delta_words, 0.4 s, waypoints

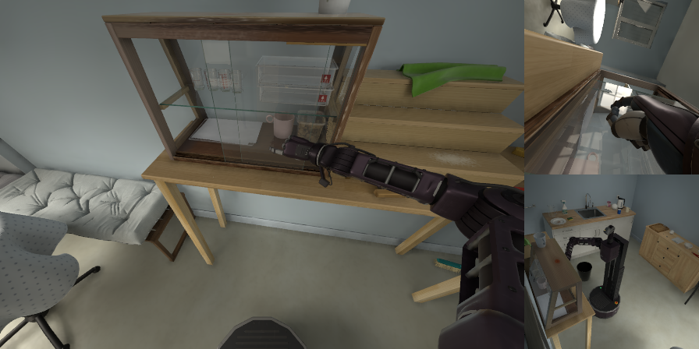R 82 347 479, -17 41 90, -97 -24 -7, 0, tips 27 65 79, 25 93 102, 5 34 54, -8 31 48, -18 31 46. Base. Head 0 45. Camera 1450, 0 70 71, 100 0 0

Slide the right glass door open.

R left 51 down 1 away 14 tipnear 1t500500500i500501500m500500500r499501503l500501500 B500500500
